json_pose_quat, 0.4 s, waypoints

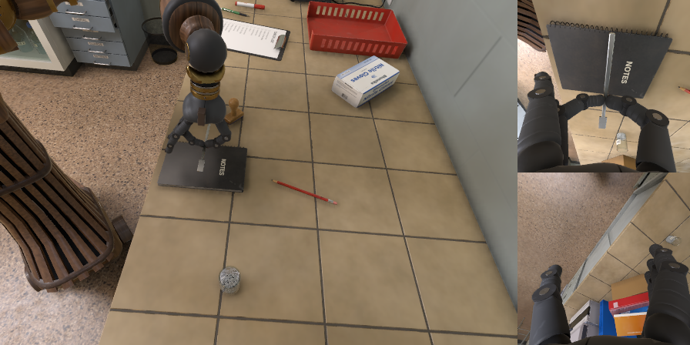R 662 21 373, 0 0 -100, 0 100 0, 126, tips 0 -75 145, 23 74 147, 0 74 147, -23 74 147. L 457 498 94, 7 -15 -99, 64 77 -7, 0, tips 0 12 129, 23 -84 143, 0 -6 131, -23 -79 145. Camera 879 290 636, -42 40 -81, 61 79 8
{"right": {"position": [0.662, 0.021, 0.373], "rotation": [0.001, 0.000, -1.000, 0.000], "gripper": 0.126, "thumb": [0.000, -0.075, 0.145], "index": [0.023, 0.074, 0.147], "middle": [0.000, 0.074, 0.147], "ring": [-0.023, 0.074, 0.147]}, "left": {"position": [0.457, 0.498, 0.094], "rotation": [0.061, 0.336, 0.938, -0.060], "gripper": 0.000, "thumb": [0.000, 0.012, 0.129], "index": [0.023, -0.084, 0.143], "middle": [0.000, -0.006, 0.131], "ring": [-0.023, -0.079, 0.145]}}

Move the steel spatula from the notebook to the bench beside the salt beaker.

{"right": {"position": [0.662, 0.022, 0.373], "rotation": [0.000, -0.001, -1.000, 0.001]}, "left": {"position": [0.472, 0.494, 0.093], "rotation": [0.091, 0.326, 0.936, -0.097], "thumb": [0.000, 0.006, 0.126], "index": [0.023, -0.089, 0.140], "middle": [0.000, 0.001, 0.126]}}
